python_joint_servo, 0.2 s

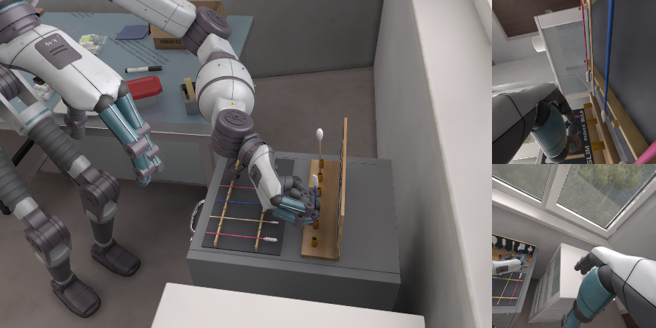R joints 112 49 -63 123 61 -97 65, 679 -143 1111, 0 0 -100, 100 0 0, 119, tips 21 -14 152, 30 130 154, 6 130 155. L joints 63 38 -55 101 -23 -34 6, 864 135 807, 88 32 -34, -41 89 -21, 0, tips 24 -44 133, 27 -70 136, 9 -55 83. Torso joints 407. Camera 1100 -391 1492, -44 57 -69, 82 56 -7
right.servo_j([1.949, 0.854, -1.106, 2.147, 1.072, -1.691, 1.143])
right.gripper.move(0.119)
right.move_thumb(0.021, -0.014, 0.152)
right.move_index(0.030, 0.130, 0.154)
right.move_middle(0.006, 0.130, 0.155)
left.servo_j([1.101, 0.670, -0.952, 1.767, -0.405, -0.586, 0.103])
left.gripper.move(0.000)
left.move_thumb(0.024, -0.044, 0.133)
left.move_index(0.027, -0.070, 0.136)
left.move_middle(0.009, -0.055, 0.083)
torso.move(0.407)

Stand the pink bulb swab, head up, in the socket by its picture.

left.servo_j([1.118, 0.685, -0.969, 1.798, -0.335, -0.619, 0.089])
left.gripper.move(0.003)
left.move_thumb(0.024, -0.041, 0.133)
left.move_index(0.026, -0.074, 0.136)
left.move_middle(0.009, -0.055, 0.086)
